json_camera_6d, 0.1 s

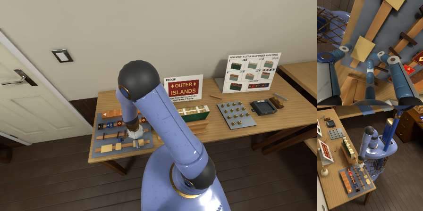R -132 207 786, 1 59 80, -17 -79 59, 39, tips 0 -56 147, 11 7 147, -11 7 147. Base. Head -10 54. Camera 1597, 0 -59 -81
{"arm": {"position": [-0.132, 0.207, 0.786], "rotation": [-0.986, 0.138, -0.095, -0.168, -0.793, 0.586], "gripper": 0.039, "thumb": [0.000, -0.056, 0.147], "index": [0.011, 0.007, 0.147], "middle": [-0.011, 0.007, 0.147]}, "base": [0.000, 0.000, 0.000], "head": [-0.176, 0.941]}

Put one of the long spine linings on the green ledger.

{"arm": {"position": [-0.132, 0.214, 0.797], "rotation": [-0.986, 0.138, -0.096, -0.168, -0.793, 0.585], "gripper": 0.039, "thumb": [0.000, -0.056, 0.147], "index": [0.011, 0.007, 0.147], "middle": [-0.011, 0.007, 0.147]}, "base": [0.000, 0.000, 0.000], "head": [-0.175, 0.941]}
